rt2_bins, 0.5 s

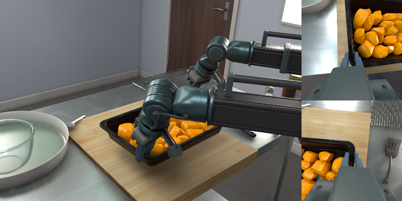R 653 -375 107, 36 -26 -90, -68 -73 -6, 18. L 760 -19 109, 18 -43 -89, -67 -72 21, 18. Camera 686 668 599, 8 -90 -43, -99 -10 3

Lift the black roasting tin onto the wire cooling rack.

0 128 118 128 127 128 130 255 127 118 127 127 128 130 255
